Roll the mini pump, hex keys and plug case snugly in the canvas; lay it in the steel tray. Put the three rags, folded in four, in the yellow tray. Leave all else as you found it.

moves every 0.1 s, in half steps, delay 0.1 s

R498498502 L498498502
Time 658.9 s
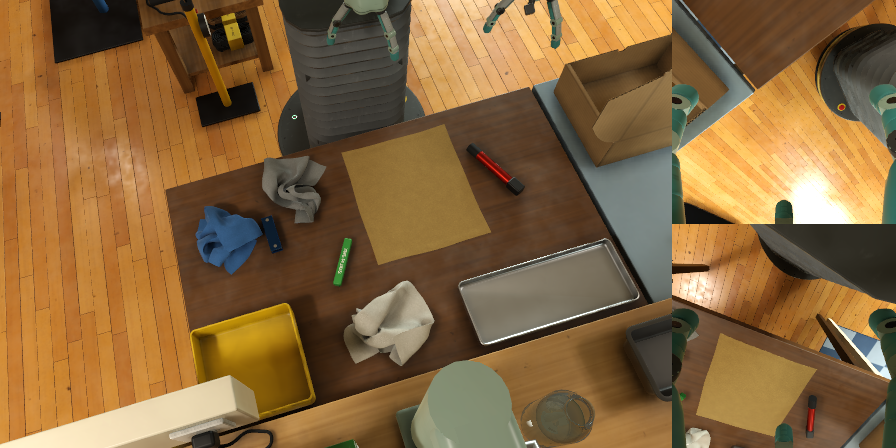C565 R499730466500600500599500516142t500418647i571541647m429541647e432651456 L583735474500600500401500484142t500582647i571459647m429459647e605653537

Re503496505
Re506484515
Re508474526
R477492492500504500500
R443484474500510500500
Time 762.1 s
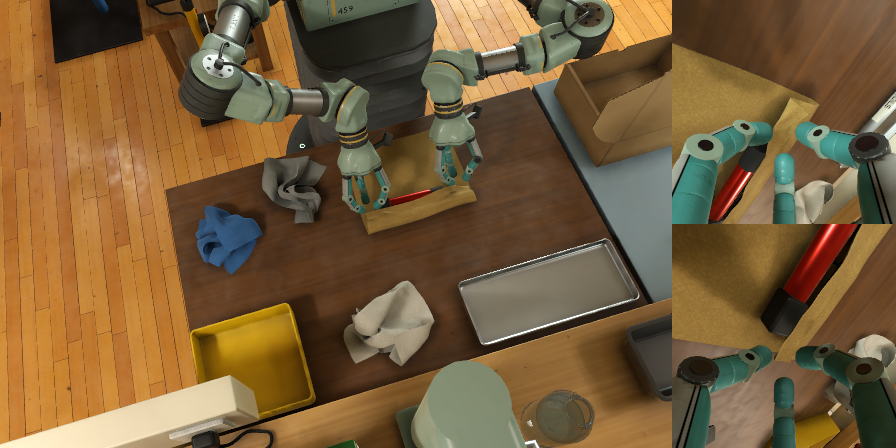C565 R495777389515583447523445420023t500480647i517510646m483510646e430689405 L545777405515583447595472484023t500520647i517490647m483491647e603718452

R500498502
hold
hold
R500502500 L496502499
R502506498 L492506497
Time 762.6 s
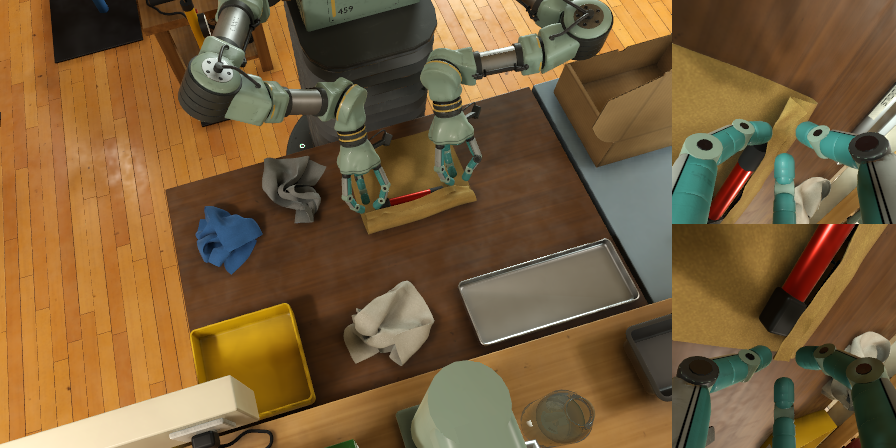C565 R495777389516582445523443421023t500480647i517510646m483510646e429691404 L545777405515582445595472484024t500520647i517490647m483491647e603718452

R505512497 L491512494
R505514495 L489514494
R505514495 L489514494
R505512495 L489512494
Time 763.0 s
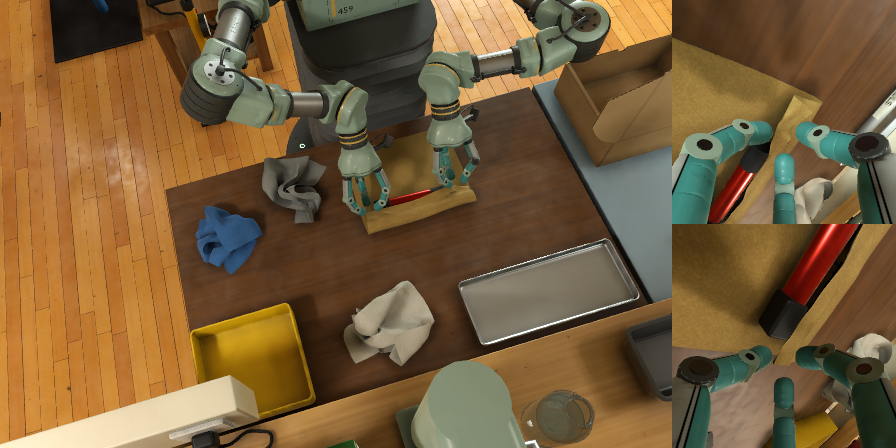C565 R496779388516582445522443421023t500480647i517510646m483510646e430692404 L543779404515582445595472484024t500520647i517490647m483490647e602720451

R505510497 L493510495
R503506494 L497506495
R503504494 L499504496
R503502494 L501504494
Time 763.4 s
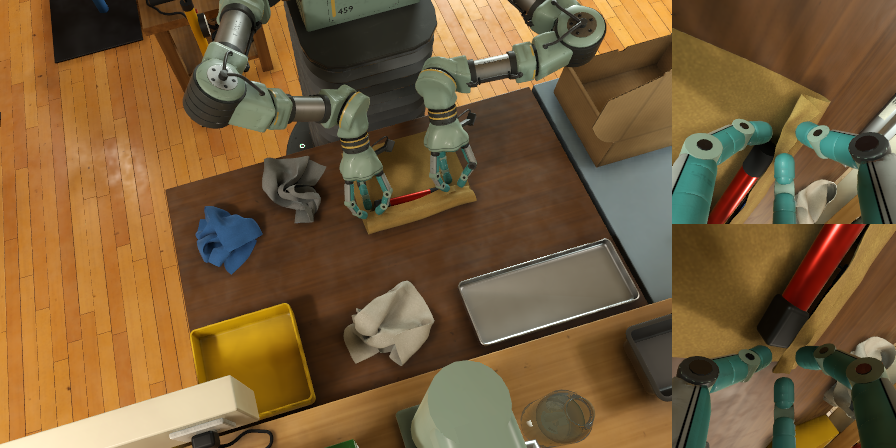C565 R497781387516582445522443421023t500480647i517510646m483510646e431694403 L542781403515582445595472484024t500520647i517490647m483490647e601722450

R503502494 L501504494
R503502494 L501502494
R503502494 L501502494
R503502496 L501502494
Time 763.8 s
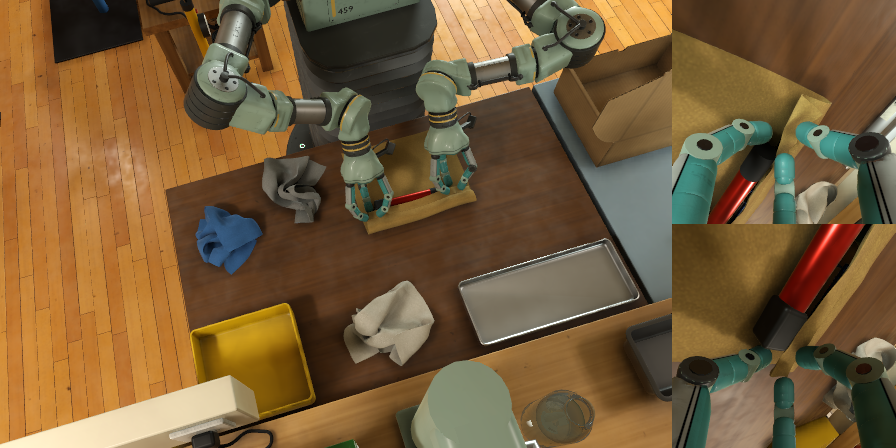C565 R497782386516582445523443421023t500480647i517510646m483510646e431695403 L543782401515582445595472484024t500520647i517490647m483491647e601723450

R500500498
hold
hold
R500498502
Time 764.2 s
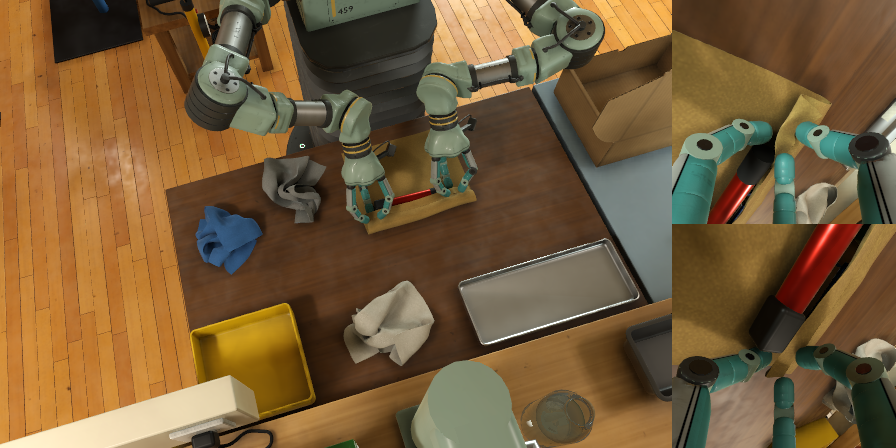C565 R497782385516582445522443421023t500480647i517510646m483510646e431695403 L543783400515582445595472484024t500520647i517490647m483491647e601723450

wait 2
Rt500505500i496498500m504498500 Lt500495500i495503500m505502500
hold
Rt500505500i496498500m504498500 Lt500495500i495503500m505502500
Rt500505500i496497500m504498500 Lt500495500i495503500m505503500
Rt500505500i496497500m504498500 Lt500495500i495503500m505503500
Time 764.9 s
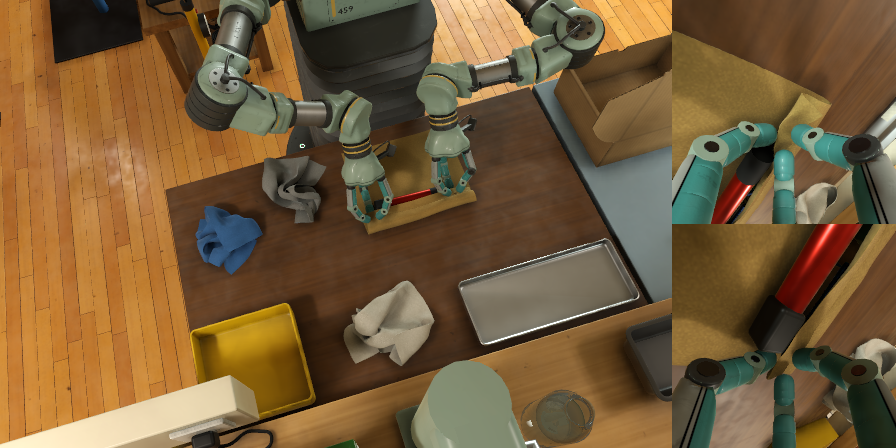C565 R497782385516582445522443421015t500485647i514509646m486508646e431696403 L543783400515582445595472484014t500515647i513493647m487492647e601723450

Rt500505500i496497500m504497500 Lt500495500i495503500m505503500
Rt500505500i496497500m504497500 Lt500495500i495503500m505503500
Rt500505500i495496500m504497500 Lt500495500i494503500m505503500
Rt500506500m505497500 Lt500495499i494503499m506503499
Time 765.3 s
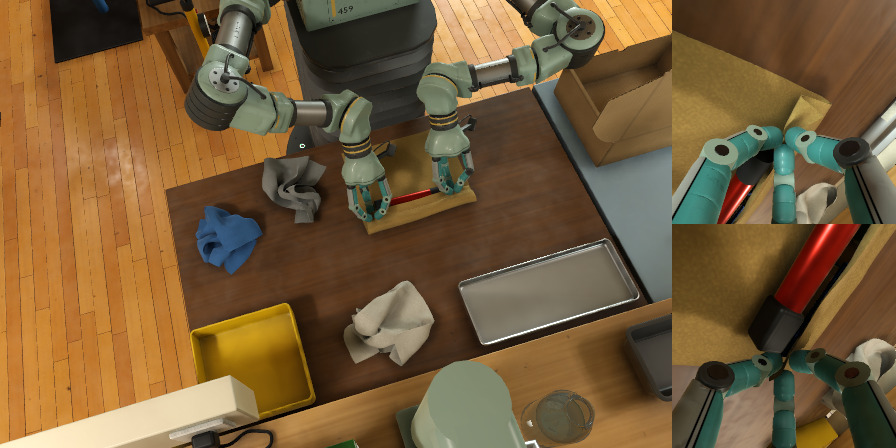C565 R498782385516582445522443421006t500490647i510507647m490505647e431695403 L543783400515582445595472484003t500509647i508496647m492495647e601723450

Rt500501499i495495499m505497499 Lt500494499i493504498m506503499
Ri494494499m507496499 Lt500493499i493504498m507504499
Ri493494498m508496498 Lt500496499i495503497m506503498
Ri494494499m508496499 Lt500488494i483510490m515509491
